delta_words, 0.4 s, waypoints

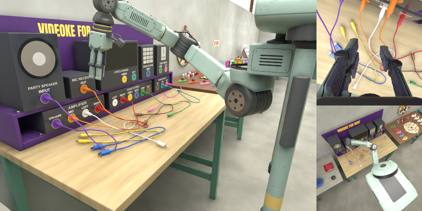R -224 130 803, -18 98 4, 21 0 98, 38. Base. Camera 369, 0 31 95, 100 -1 0

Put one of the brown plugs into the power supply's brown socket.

R right 39 down 45 near 39 ccw 15 tipright 1 B500500500
